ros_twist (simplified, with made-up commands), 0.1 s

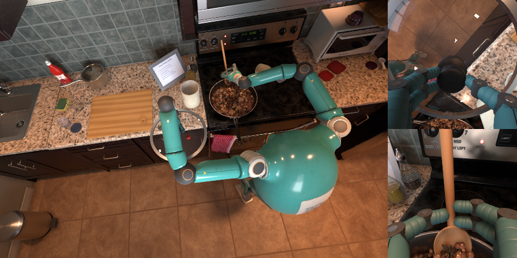R 702 37 132, 89 1 -46, 2 -100 1, 4, tips 0 -13 129, 12 9 131, -12 9 130. L 377 499 243, 0 -1 -100, 93 37 -1, 33, tips 0 26 145, 12 -24 146, -12 -24 146. Base. Camera -85 507 1124, 43 -9 -90, -37 -93 -8

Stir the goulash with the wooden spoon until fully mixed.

right_twist: {linear: {x: -0.107, y: -0.020, z: -0.109}, angular: {x: 0.02, y: -0.02, z: 0.15}}
right_gripper: {position: 0.000}
right_thumb: {thumb_x: 0.000, thumb_y: 0.000, thumb_z: 0.000}
right_index: {index_x: 0.000, index_y: 0.000, index_z: 0.000}
right_middle: {middle_x: 0.000, middle_y: 0.000, middle_z: 0.000}
left_twist: {linear: {x: 0.000, y: 0.000, z: 0.000}, angular: {x: 0.00, y: 0.00, z: 0.00}}
left_gripper: {position: 0.018}
left_thumb: {thumb_x: 0.000, thumb_y: 0.000, thumb_z: 0.000}
left_index: {index_x: 0.000, index_y: 0.000, index_z: 0.000}
left_middle: {middle_x: 0.000, middle_y: 0.000, middle_z: 0.000}
cmd_vel: {linear: {x: 0.000, y: 0.000}, angular: {z: 0.00}}
